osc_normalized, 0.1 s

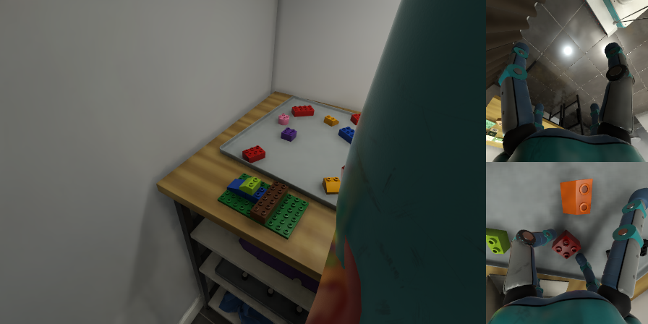R -85 -623 24, 1 0 -100, -59 -81 -1, 46, tips 0 -30 123, 95 0 110, 0 29 123, -90 0 114. L 98 518 185, 0 0 -100, 0 -100 0, 126, tips 0 73 123, 73 0 123, 0 -73 123, -73 0 123. Base. Head -58 40. Camera 120 -72 374, 41 -65 -64, -85 -53 0

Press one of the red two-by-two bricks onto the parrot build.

[0.000, 0.000, 0.000, 0.000, 0.000, 0.000, 0.40, 0.000, 0.000, 0.000, 0.000, 0.000, 0.000, 0.000, 0.000, 0.000, 0.000, 0.000, 0.000, 0.000, 0.000, 0.000, 0.000, 0.000, 0.000, -1.00, 0.000, 0.000, 0.000, 0.000, 0.000, 0.000, 0.000, 0.000, 0.000, 0.000, 0.000, 0.000, 0.000, 0.000, 0.000, 0.000, 0.000]
